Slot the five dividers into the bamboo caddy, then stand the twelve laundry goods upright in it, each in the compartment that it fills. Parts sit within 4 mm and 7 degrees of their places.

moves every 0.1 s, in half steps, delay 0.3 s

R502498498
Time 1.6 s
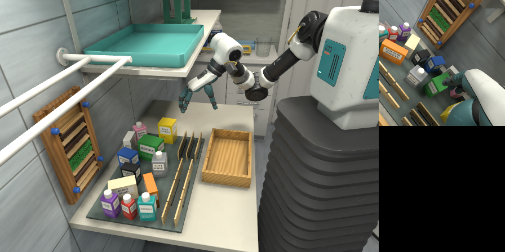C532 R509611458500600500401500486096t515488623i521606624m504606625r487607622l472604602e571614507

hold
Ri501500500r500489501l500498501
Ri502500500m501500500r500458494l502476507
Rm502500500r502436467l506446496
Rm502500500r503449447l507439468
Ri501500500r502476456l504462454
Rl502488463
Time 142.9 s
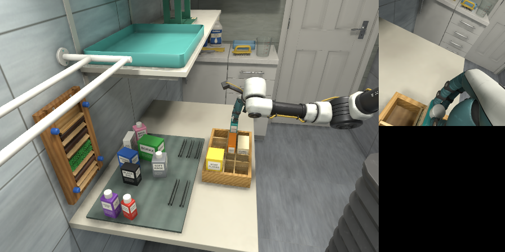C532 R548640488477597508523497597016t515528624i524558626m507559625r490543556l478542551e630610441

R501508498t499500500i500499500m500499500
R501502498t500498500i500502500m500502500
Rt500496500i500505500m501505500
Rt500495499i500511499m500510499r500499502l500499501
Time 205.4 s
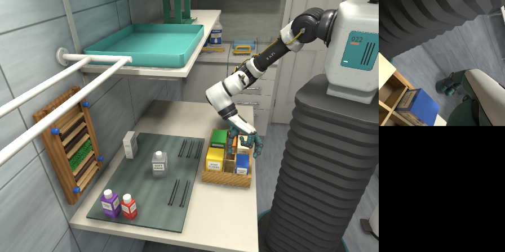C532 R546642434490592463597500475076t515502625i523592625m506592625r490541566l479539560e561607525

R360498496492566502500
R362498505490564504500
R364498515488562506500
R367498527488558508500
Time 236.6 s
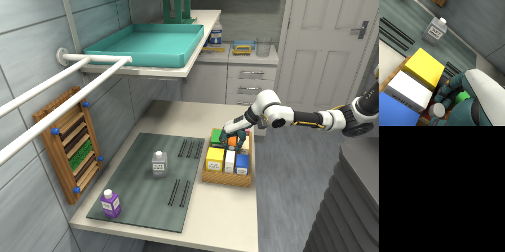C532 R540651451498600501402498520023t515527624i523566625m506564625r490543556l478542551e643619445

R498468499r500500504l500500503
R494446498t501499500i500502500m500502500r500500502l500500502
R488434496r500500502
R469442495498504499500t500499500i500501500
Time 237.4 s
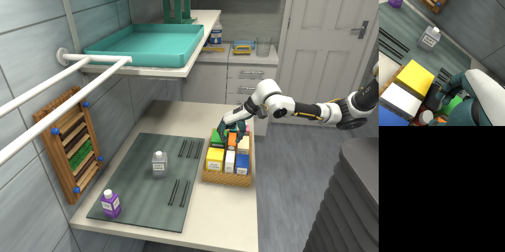C532 R538640451498600501402498521032t515524624i524570625m506571625r490541565l478540558e639616450

R370508473500518500500
R372506470505520503500
R371506469509522504500
R371500471508520503500
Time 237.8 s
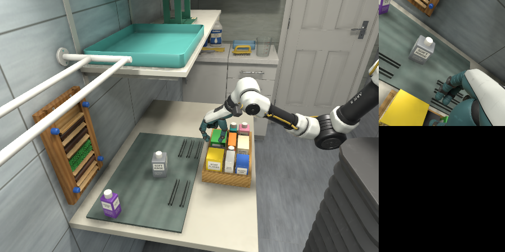C532 R519639448501600499404501529032t515524624i524570625m506571625r490541566l479540559e613624431

R372490477504518501500
R381484485500516500500
R398486490499514502500
R424500493499510502500
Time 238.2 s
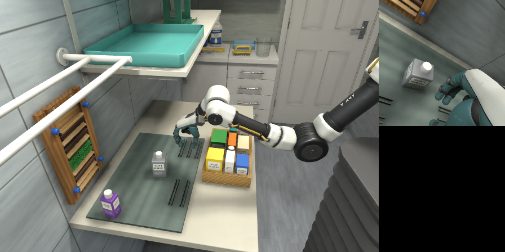C532 R494640443500600502409499542032t515524624i524570625m506571625r490541566l479539560e589618413

R455516495499506502500
R480520498
R496512499
hold
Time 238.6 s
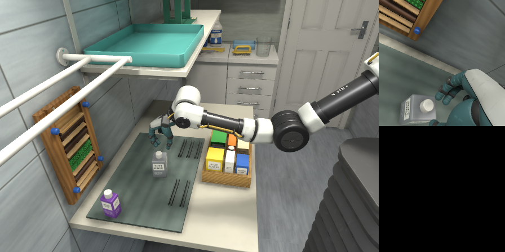C532 R473638440501600501413500549032t515524624i524570625m506571625r490541566l479539560e571603409

hold
hold
hold
hold
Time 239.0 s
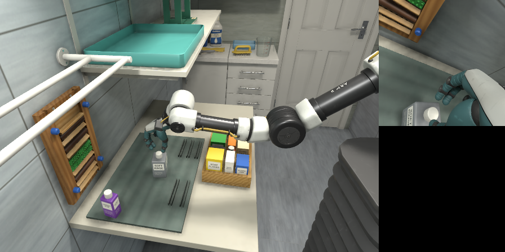C532 R471641440500600500414500550032t515524624i524570625m506571625r490541566l479539560e569601409

R503496500
R504496501
hold
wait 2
R501506498500504500500
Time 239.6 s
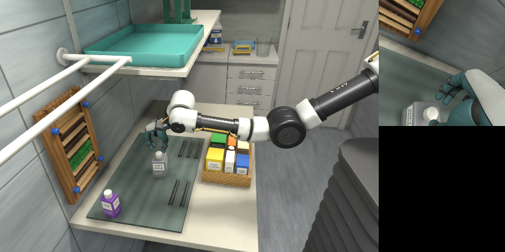C532 R471642441500600500414500550032t515524624i524570625m506571625r490541566l479539560e569601409

R501516498500506500500
R501526498
R501528498t500505500i500495500m500495500
R503522500
R503512500t500505500i500495500
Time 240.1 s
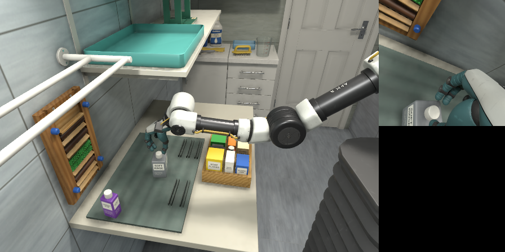C532 R471644441500600500415500552032t515524624i524570625m506571625r490541566l479539560e569601409

Rt500505500i500495500m500495500
Rt500499500i500495500m500495500
R502496497t500499500i500495500m500495500
Ri500500499m500495500
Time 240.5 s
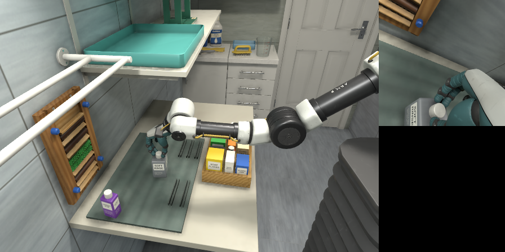C532 R471648441500600500415500553022t515528625i524565625m506566625r490541566l479539560e570601409

Ri500501500m500495500
Rt501504499i500498499m500499499
Rt501511497i499494499m500497498r500500498l500501498
Rt501515496i499492498m500496497r500500497l501500497
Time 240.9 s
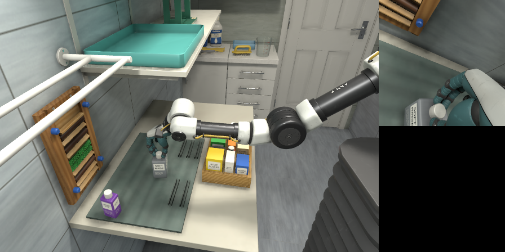C532 R471648441500600500415500553019t515527625i524562625m506561626r490541566l479539560e570602409

R501494498t501513497m500495498l501500497
R501482498r500500497l501501497
R503466500r500500497l501500497
R509446501500496500500m500494497r500500497l500500498
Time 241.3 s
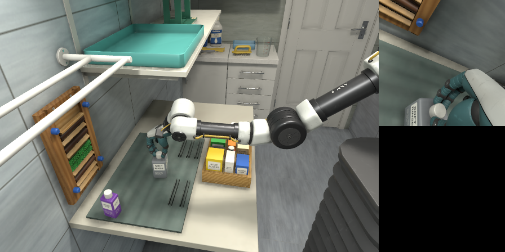C532 R471649441500600500415500553017t515529624i524561625m506560625r490541564l479539558e570602409

R520440507499490502500t501514496i498492498m500493497r500500497l500500498
R542456517499476502500t502516495r500500497l500500498
R564482530499460502500t502517495i498491497m499492497l500501498
R585498549497446500500r500501497l500501498
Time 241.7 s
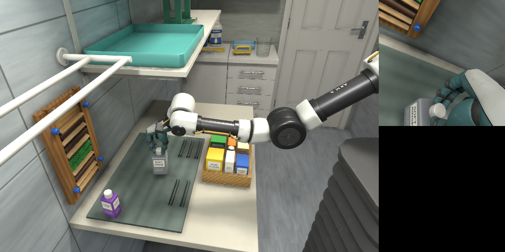C532 R472643441500600500414500551016t515529624i524561625m506560625r490540561l479539555e570602409

R592490567496438502500
R588464583495434504500
R578438591493434503500r499501499l500501499
R572422596492434501500
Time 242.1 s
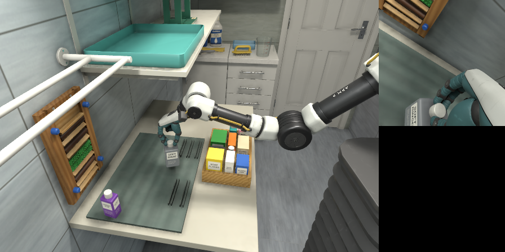C532 R484640448499600499404500526016t515530624i524561625m506560625r491541558l479541552e580610417

R576422597492434501500
R582428596492436501500
R593436594491436499500
R602446588491438499500
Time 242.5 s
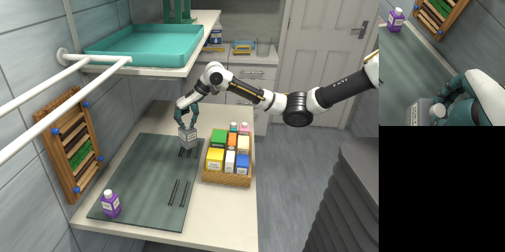C532 R499630466500600495401499483016t515530624i524561625m506560625r490542556l478542551e593607445

R609458581493444500500
R606476569496452499500
R596492555498462499500
R566512534498476499500
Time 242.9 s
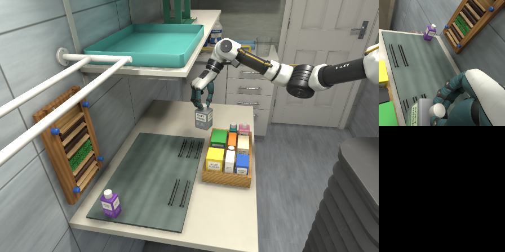C532 R516619483503600491417497444016t515530624i524561625m505560625r490542556l478542551e602591467

R541522519498488499500t501516495r500501499
R515518506
R506506502
R501498498500500500500
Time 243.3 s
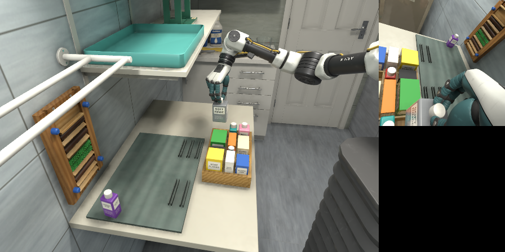C532 R532620493505599490432496427015t515530624i524560625m505560625r490542556l478542551e611582475

R502496497
hold
hold
R502494497
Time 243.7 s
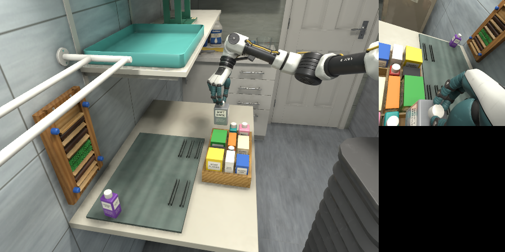C532 R533622493505599490433496426015t515530624i524560625m505560625r490543556l478542551e611583475

hold
R503494495
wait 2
R502494497
hold
